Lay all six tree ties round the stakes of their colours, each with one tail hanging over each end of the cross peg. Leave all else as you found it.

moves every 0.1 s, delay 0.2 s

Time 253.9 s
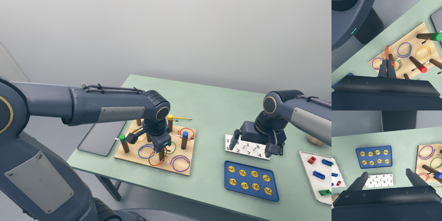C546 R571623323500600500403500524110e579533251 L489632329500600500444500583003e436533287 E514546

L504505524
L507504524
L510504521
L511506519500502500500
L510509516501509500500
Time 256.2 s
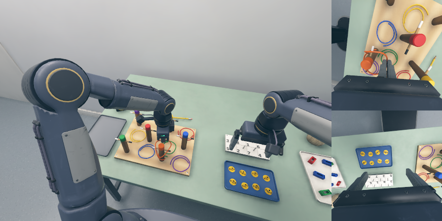C546 R571623323500600500403500524110e579533251 L494648350500600500499500600003e445543311 E514546

hold
hold
hold
hold
hold
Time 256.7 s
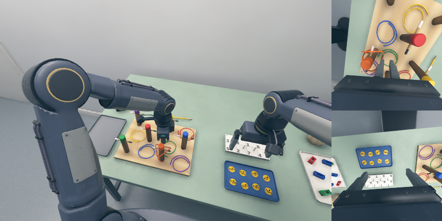C546 R571623323500600500403500524110e579533251 L494648350500600500499500600015e446543311 E514546

hold
hold
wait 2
L499496499
L499492499
L500481500
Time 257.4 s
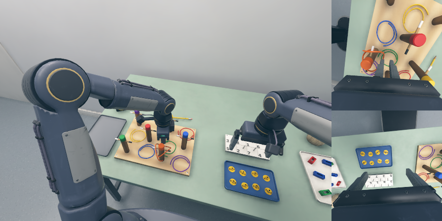C546 R571623323500600500403500524110e579533251 L494648350500600500499500600015e446543311 E514546

L500472500500498500510
L501468501500490499500
L503471504499479499500
L504481506498469499500
L505490508497462499500
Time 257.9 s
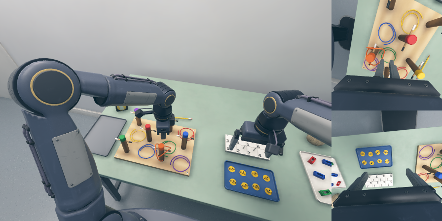C546 R571623323500600500403500524110e579533251 L494638351500600500493500600015e443540306 E514546

L505496508496460500500
L505499508496460500500
L505500508496459500500
L505500508496459500500
L506499508496460501500
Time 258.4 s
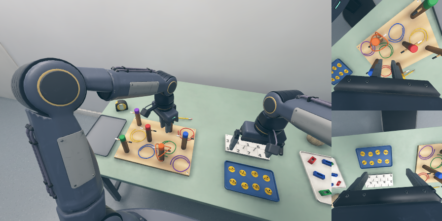C546 R571624323500600500403500524110e579533251 L497633355503600495435505575025e447540306 E514546

L506499508495460502500
L505499508495460502500
L505500508495460502500
L505501508495460502500
L506504507494460503500
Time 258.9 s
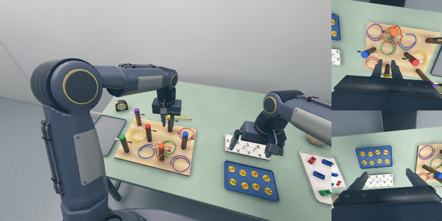C546 R571624323500600500403500524110e579533251 L500633359506599490401507511025e453541309 E514546

L505513505495465503500e511507510
L506523502496472503500e510509512
L505535497498483501500e510511513
L505542494
L503544493
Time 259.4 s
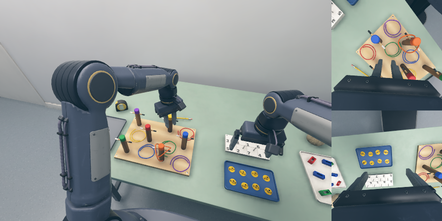C546 R571624323500600500403500524110e579533251 L503638363509599486414500449025e459544313 E514546

L503541493
L503538493500500500500
L503531494
L502524495
L501517497
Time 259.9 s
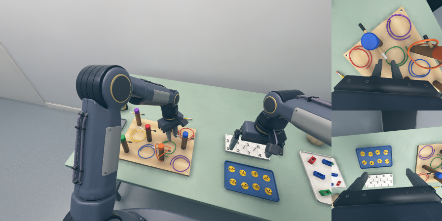C546 R571623323500600500403500524110e579533251 L505660360509598485417499444025e465551321 E514546

L501510498
L500506498
hold
hold
hold
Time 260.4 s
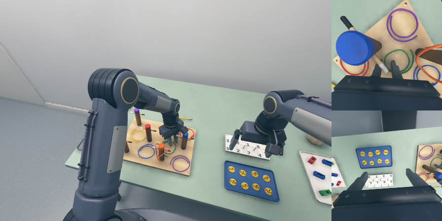C546 R571623323500600500403500524110e579533251 L506668359509598485417500444024e467554324 E514546

L499500499500500500475
hold
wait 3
L500499499
hold
hold
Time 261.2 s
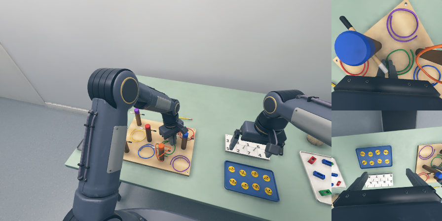C546 R571623323500600500403500524110e579533251 L506668359510599486417500444003e467554324 E514546

hold
L499497500
L499492501
L498481502
L496470503
L491461502503500502500
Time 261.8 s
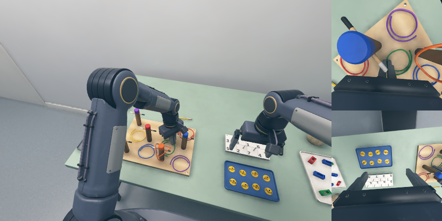C546 R571623323500600500403500524110e579533251 L506667359509599486417500444003e467554323 E514546

L486458499507500505500
L483453497510500507500
L482450495509500507500
L487447497506500505500
L494445498
